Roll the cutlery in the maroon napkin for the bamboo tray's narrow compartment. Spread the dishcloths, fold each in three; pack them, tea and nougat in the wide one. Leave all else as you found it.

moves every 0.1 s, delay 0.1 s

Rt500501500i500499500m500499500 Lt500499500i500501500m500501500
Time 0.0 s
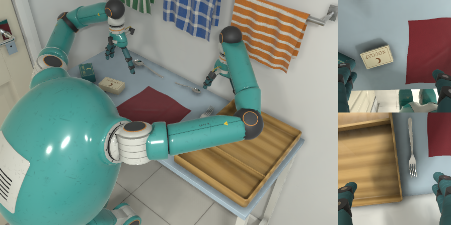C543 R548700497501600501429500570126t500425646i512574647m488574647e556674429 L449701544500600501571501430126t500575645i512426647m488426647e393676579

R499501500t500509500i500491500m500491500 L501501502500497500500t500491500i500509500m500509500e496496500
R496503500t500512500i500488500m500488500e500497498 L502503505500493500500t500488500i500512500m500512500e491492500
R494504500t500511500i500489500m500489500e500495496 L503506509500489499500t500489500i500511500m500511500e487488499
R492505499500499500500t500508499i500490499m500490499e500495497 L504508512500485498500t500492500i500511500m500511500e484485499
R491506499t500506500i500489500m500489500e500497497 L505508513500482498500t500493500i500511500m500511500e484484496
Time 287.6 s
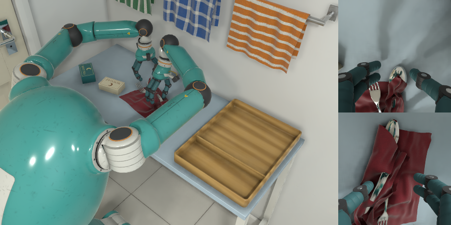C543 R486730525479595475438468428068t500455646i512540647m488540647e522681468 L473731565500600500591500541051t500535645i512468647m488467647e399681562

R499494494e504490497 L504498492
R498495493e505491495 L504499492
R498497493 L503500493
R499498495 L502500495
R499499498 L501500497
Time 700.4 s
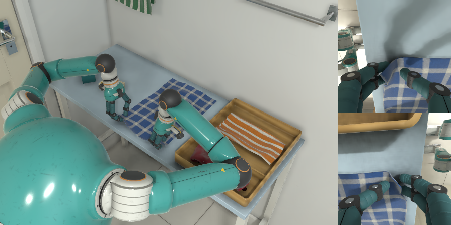C543 R491734467487598516435503424016t500483645i512516647m488516647e548700405 L452734501518598489565497576017t500517645i512484646m488484646e374703525

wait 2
R498501497 L497500497
R496501495499500501500 L495500494499500501500
R494500492498500501500 L493500492499500502500
R492500491497500501500 L492500491499500503500
R490500490497500501500 L491500489498500503500
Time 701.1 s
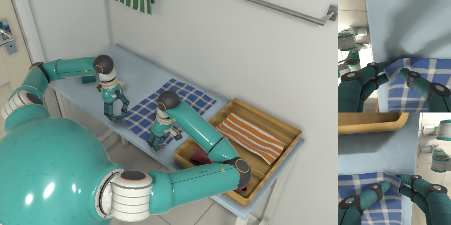C543 R489734464486598514435501424016t500483645i512516647m488516647e548701405 L449734498516598488565498576016t500517645i512484646m488484646e373702525

R490500489496499501500 L491500489498500503500
R491500490496499501500 L491500490498500504500
R492499491496500501500e501493502 L492499490498500504500e500494502
R494495493497500501500e503487501 L494495492498500503500e499488503
R496490495498500501500e503486502 L496491494498500502500e500487503
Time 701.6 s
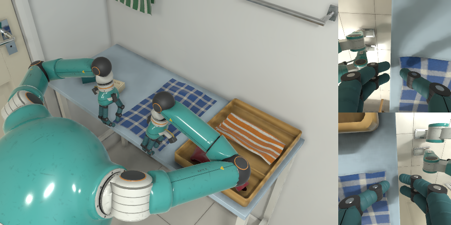C543 R484733459484598507435495424016t500483645i512516647m488516647e547700406 L445734492510598485565505576016t500517645i512484646m488484646e372701525

R498488498 L498489497
R500488500499500500500 L500487500501500501500
R501488502498500499500e500487506 L502487502501500502500e508490503
R502489503e501484505 L503489503e507487503
R503490504499500499500e501485503 L503491503501500501500e504487503
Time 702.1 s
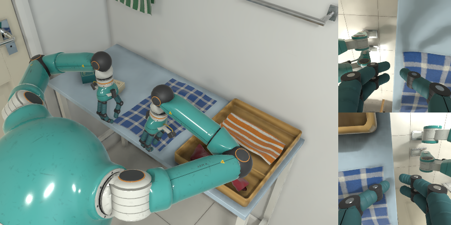C543 R484727458484599504435493424016t500483645i512516647m488516647e548693408 L444727492507599485564507576016t500517645i512484646m488484646e374695527

R503493503e501488501 L502493503e503489502
Re501492500 Le501494500
R500499501
hold
R500500500
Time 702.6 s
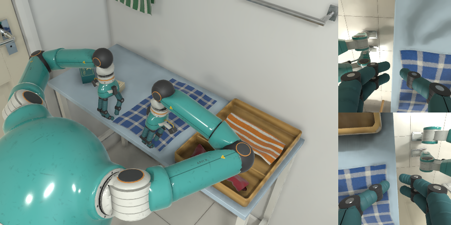C543 R485725459485599504435493424016t500483645i512516647m488516647e548687409 L445725493506599486564507576016t500517645i512484646m488484646e375691528

Rt500496500i500505500m500504500 L501500500t500505500i500495500m500494500
R503500503500500499500t500487500i500513500m500512500 L504500503t500513500i500486500m500486500
R505500508t500487500i500513500m500513500 L507499506501500501500
R507500512500500498500i500510500 L509499509502501501500e509493502
R509499514499500498500t500496500 L511499512502501501500e509488502
R509499514499500498500 L512499513503500501500e510492502
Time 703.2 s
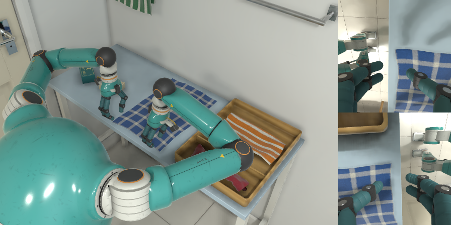C543 R487725462486599504435494424041t500471645i512528647m488528647e548687410 L448725495505599487565507576041t500529645i512472646m488472646e378690528

R509499514500500497500 L512499512t500501500e511496501
R510500514500500497500 L512500512502500501500e511494501
R509500515500500498500 L512500512503500501500e511490501
R509500514500500498500e497490506 L512500511503500500500e509492501
R509500513499500497500e499485504 L511500511503500501500
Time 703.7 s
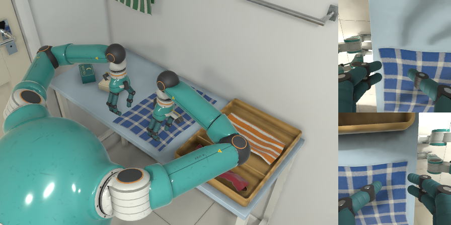C543 R492724470491600502435496424044t500469645i512530647m488530647e546685414 L454725502503600491565505576043t500531645i512470646m488471646e384686529

R509499513499500497500e497488506 L511499511
R509499513500500498500 L511499511502501501500
R509500513500500498500 L511501511503501501500e508494501
R510501513500500497500 L511501511e506489501
R510503514 L511503513502500500500
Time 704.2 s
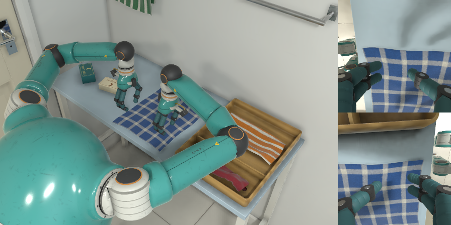C543 R497724478495600501435498424044t500469645i512530647m488530647e544680417 L460725508501600496566503575044t500531645i512470646m488471646e390684529

R510506515500500498500 L511506513502500501500
R510509513499500498500 L510510512502500501500
R509511511 L509512510
R505513507500500499500 L505513506501500500500
R502514503 L502513503
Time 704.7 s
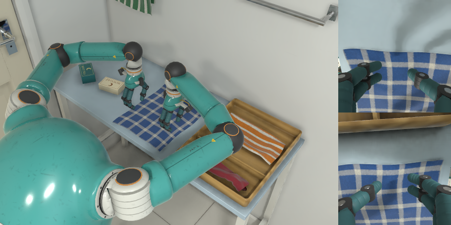C543 R503728485499600500435499424044t500469645i512530647m488530647e541681421 L466729515500600498566501575044t500531645i512470646m488471646e394684529

R501514501500500499500 L501514501501500500500
R500513500 L500514500
R500511500 L500511499
R500508499 L500507499
L500503500
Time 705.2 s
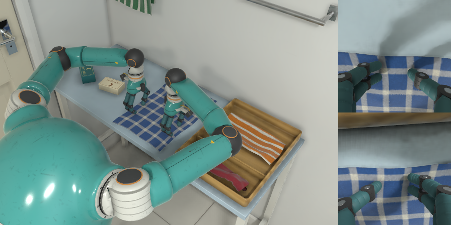C543 R503735486500600499435500424044t500469645i512530647m488530647e541685421 L467736516499600499566501575044t500531645i512470646m488471646e394687529

R500501500 L500501500i500500501
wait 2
Rt500504500i500496500m500495500 Lt500496500i500503500m500504500
R500502500i500495500 L500502500i500505500
Rt500505500i500495500m500495500 L500503500t500496500m500504500
R500503500t500505500i500495500m500495500 Lt500496500i500504500m500504500
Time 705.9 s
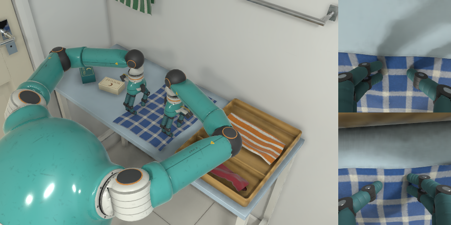C543 R503736486500600500435500424039t500471645i512528647m488527647e541685421 L467736516500600499566501575039t500529645i512472646m488473646e394688529

Ri500495500m500495500 Lt500496500i500504500m500504500
Rt500504500i500495500m500495500 Lt500496500i500504500m500504500
R500504500t500504500i500495500m500495500 Lt500496500i500504500m500504500
Rt500504500i500495500m500495500 Lt500496500i500504500m500504500
R500503500t500504500i500495500m500495500 L500504500t500496500i500504500m500504500
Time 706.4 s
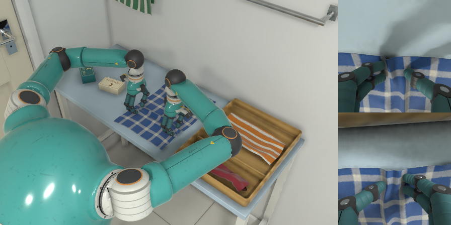C543 R503736486500600500435500424027t500477645i512521646m488521647e541685421 L467736516500600500566500575029t500523645i512477646m488478646e394688529

Rt500504500i500495500m500495500 Lt500496501m500504501
Rt500504500i500495500m500495500 Lt500496501i500503501m500504501
Rt500504500i500496500m500495500 Lt500496500i500503500m500504500
R500504500t500504500i500496500m500495500 L499503500t500495500i500504501m500505500
Ri500496500m500495500 Lt500495500i500504500m500505500
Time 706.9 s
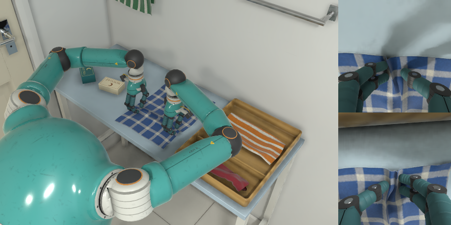C543 R503736486500600500435500424015t500482645i512514646m488514647e541685421 L467736516500600500566500575019t500518646i512481646m488484647e394688529

R500503500t500503500i500496500m500495500 Lt500495500i500504500m500505500
Rt500503500i500496500m500495500 L500504501t500495500i500505500m500505500
Ri500496500m500495500 Lt500495500m500505500
Rt500503501i500496501 Lt500495500i500504500m500505500
Rt500503501i500496501m500496501 Lt500495500i500505500m500506500
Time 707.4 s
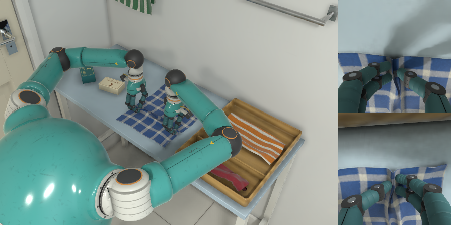C543 R503736486500600500435500424004t500487645i512508646m488507646e541685421 L467736516500600500566500575007t500512646i512486646m488489647e394688529

R501504500t500503500i500496500m500495500 L500503500t500500499i500505500m500507499
Rt500505500i500494500m500494500 Li500505500m500502499
R501504500t500502499i500498499m500497499 Li500506500
Rt500506498i500495498m500495498 Li500506500
R501504500t500510496i500492496m500491496 Lt500501500i500505500
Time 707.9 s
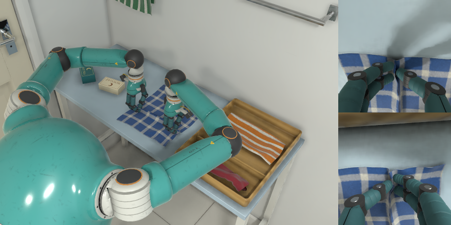C543 R503735486500600500435500424000t500488646i512505648m488505648e541685421 L467736516500600500566500575003t500512645i512492647m488492647e394688529

Rt500511496 L500504501i500506500
Lt500498499i500502499m500502499
Rt500510496 L500503501t500494498i500503498m500505498
Lt500491497i500505497m500507497
L500503500
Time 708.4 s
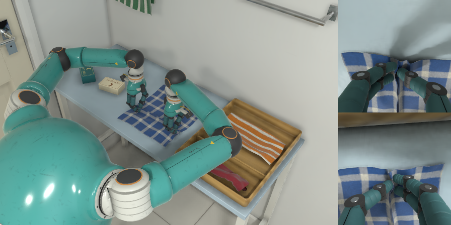C543 R503736486500600500435500424000t500489646i512505647m488505647e541685421 L467736516500600500566500575001t500512645i512496646m488493646e394688529

hold
L500504500
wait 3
L500503500
hold
hold
L500504500
hold
hold
R500496500t500514494i500489495m500488495 L500496501t500489495i500508496m500509496
R500488499t500515493i500488494m500487494 L500488501500499500500t500487494i500510495m500510495
R500478499501500499500t500516493 L500479501501499499500
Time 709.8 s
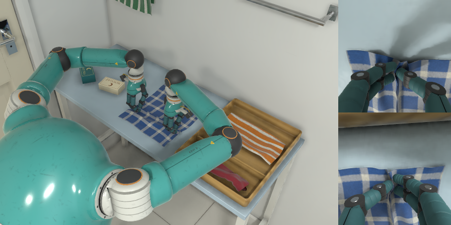C543 R503735486500600500435500424000t500489646i512505647m488505648e541685421 L467736516500600500566501575000t500511645i512496646m488494646e394687529

R499472499503500497500 L500472501503500498500m500509496
R500470500504500496500 L500469501504500497500
R501470501505500496500 L500470501505500496500
R501470501505500496500e500478499 L501470500505500496500
R501470501505500495500e500470497 L501470500505500496500e496478500
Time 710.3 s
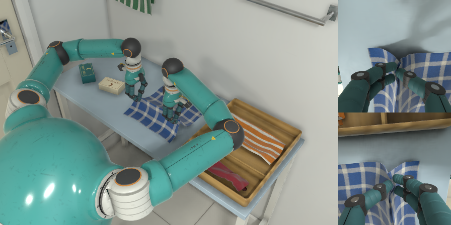C543 R503720486505600506435508424000t500489646i512504647m488505648e542677421 L467721516505600506565493576000t500510645i512496646m488495646e394680529

R500470501505500495500e500471496 L500470501505500495500e494474499
R500470501505500496500 L500470501505500495500e494479499
R501470501505500496500 L501470501505500496500e497483499
R501470501505500496500e498476495 L501470501505500496500e501484499
R501470501505500496500e497472494 L501470501505500496500e497479497
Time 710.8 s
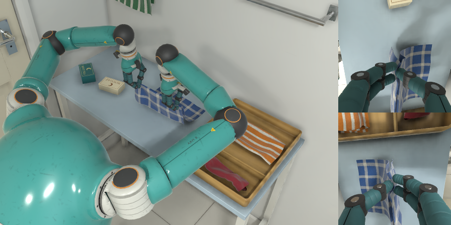C543 R504704486513598516436521426000t500489646i512504647m488505648e541663419 L468704517513598515564480574000t500510645i512496646m488495646e392669529

R500470501505500495500e496477495 L500470501505500496500e497477497
R501470501505500496500e496482497 L501470501505500496500e498482497
R501471501504500496500e496483496 L501471501505500496500e500485497
R501470501504500496500e494476494 L501470501505500496500e497480495
R501471501504500496500e494475493 L501471501504500496500e496479494
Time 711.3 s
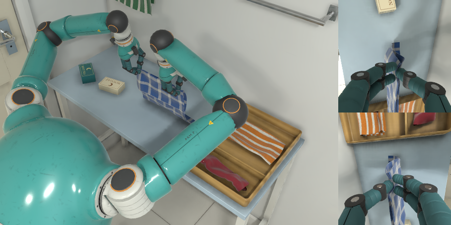C543 R504687487521595524439532428000t500489646i512504647m488505648e539651417 L468688518521595525562468572000t500511645i512496646m488495646e391659527

R501472501504500497500e495481494 L501472501504500497500
R501477501504500497500 L501476501503500497500
R501482501503500498500 L501482501503500498500
R500486501502500499500 L500487501502500498500e499491497
R500493501501500499500 L500493500e498494498
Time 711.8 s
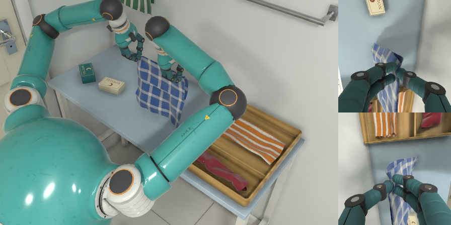C543 R505673488527591531441541431000t500489646i512504647m488505648e536642414 L469674518526591531559459569000t500511645i512496646m488495646e390651525

R500498500 Le500498499
hold
hold
hold
hold
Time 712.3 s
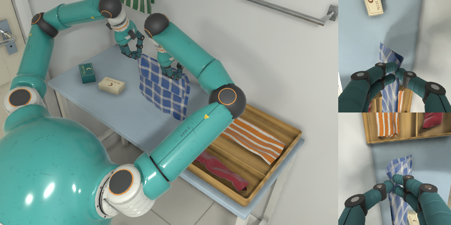C543 R505671488527591532441542431000t500489646i512504647m488505648e536641414 L469672518527591532559458569000t500511645i512496646m488495646e390649524

hold
hold
hold
hold
hold
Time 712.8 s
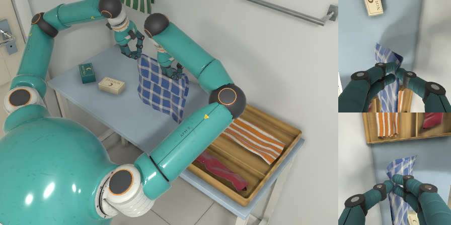C543 R505671488527591532441542431000t500489646i512504647m488505648e536641414 L469672518527591532559458569000t500511645i512496646m488495646e390649524

hold
hold
hold
hold
hold
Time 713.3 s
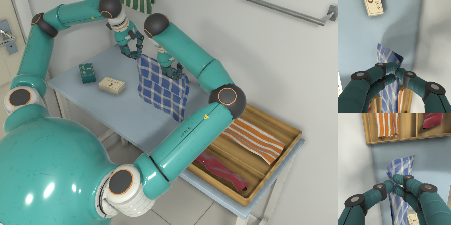C543 R505671488527591532441542431000t500489646i512504647m488505648e536641414 L469672518527591532559458569000t500511645i512496646m488495646e390649524

hold
hold
hold
hold
hold
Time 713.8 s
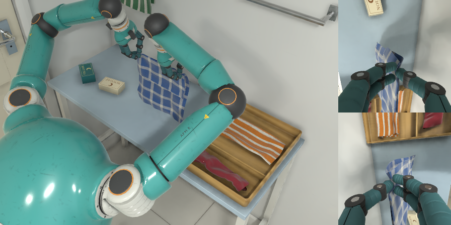C543 R505671488527591532441542431000t500489646i512504647m488505648e536641414 L469672518527591532559458569000t500511645i512496646m488495646e390649524

hold
hold
R500501500
R501505501 L501504501
R502509502 L502509502
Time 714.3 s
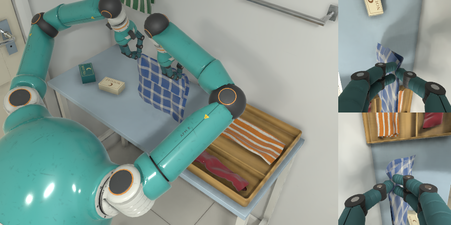C543 R505671488527591532441542431000t500489646i512504647m488505648e536641414 L469672518527591532559458569000t500511645i512496646m488495646e390649524

R503513503 L503514504501500500500
R504516504 L504516506
R506515506 L505515507
R507514508 L507514508
R508513509 L508512510
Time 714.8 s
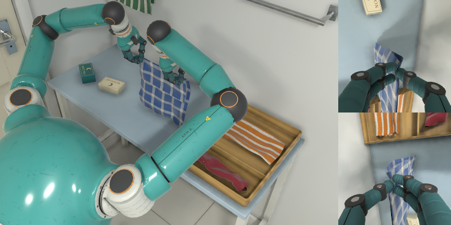C543 R507678490527591532441542431000t500489646i512504647m488505648e537644415 L471679521527591532559458569000t500511645i512496646m488495646e390653525

R510513510 L509512511
R510513511 L510512512
R510512512 L510512512
R510512512 L509512511
R509512511 L509512511
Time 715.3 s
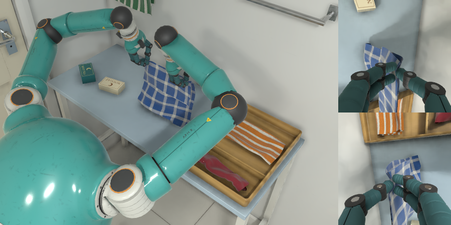C543 R512685496527591532441542431000t500489646i512504647m488505648e538649417 L476686527527591532559458569000t500511645i512496646m488495646e392657526

R509512510 L509512511
R509512510 L508512510
R509513510 L508512510e504502500
R509512510 L508513510
R509513510 L508512510
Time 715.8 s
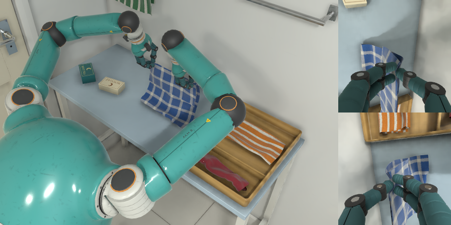C543 R517692502527591532441542431000t500489646i512504647m488505648e538653419 L481693533527591532559458569000t500511645i512496646m488495646e395660527

R509513510 L509512511
R509513510 L509513511
R509512510 L508513510
R508512510 L508512510
R509512510 L509512511
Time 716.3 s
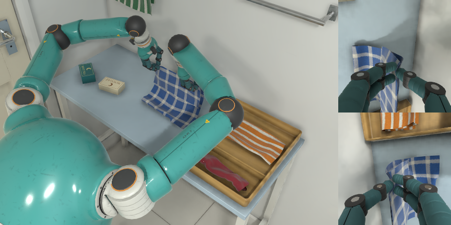C543 R522699508527591532441542431000t500489646i512504647m488505648e538658421 L486700538527591532559458569000t500511645i512496646m488495646e398663527

R509512510 L509513511
R509513510e498505504 L508512510
R508512509e498503503 L507511509
R507510508 L507510509
R506508506 L505508507
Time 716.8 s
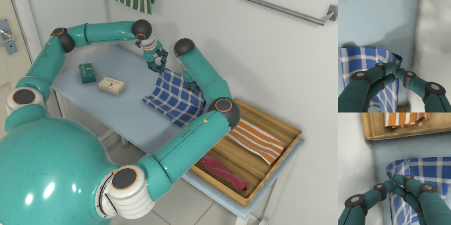C543 R527706513527591532441542431000t500489646i512504647m488505648e537661424 L491706544527591532559458569000t500511645i512496646m488495646e401666527

R504505504 L504505505
R502502502
hold
hold
R500500500
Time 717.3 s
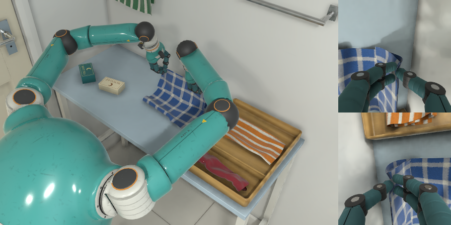C543 R528708515527591532441542431000t500489646i512504647m488505648e536662425 L492709546527591532559458569000t500511645i512496646m488495646e403668527

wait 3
R502500502 L502500502
R504500505 L504500505500499500500
R506500508501501500500 L506500507
R508499509 L508499509
R509499509 L509499509
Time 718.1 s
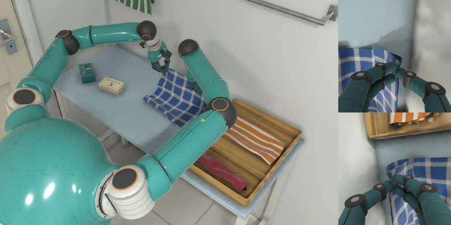C543 R531708518528591532441543432000t500489646i512504647m488505648e535663426 L494709549527591532559458569000t500511645i512496646m488495646e405668527

R508499510 L509499509
R507499509 L508500508
R506499508 L506500508
R505499507 L505500506
R504499505 L504499504
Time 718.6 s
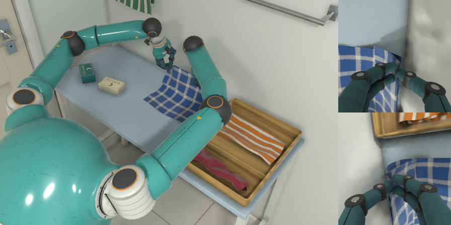C543 R535708523528591532441542432000t500489646i512504647m488505648e532663430 L499709553527591532559458569000t500511645i512496646m488495646e410668526

hold
hold
R500500500 L500500500
hold
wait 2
R499504499 L499504499
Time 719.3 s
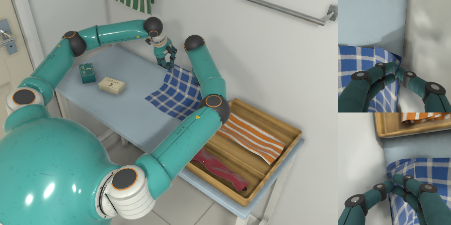C543 R535708524528590532441543432000t500489646i512504647m488505648e531664431 L500708554527591532559458569000t500511645i512496646m488495646e411668525

R499507498 L499508498
R498511497m500487494 L498511498
R497513496 L497512497500501499500
R496513495 L496512495
R495511494500499499500 L494511494
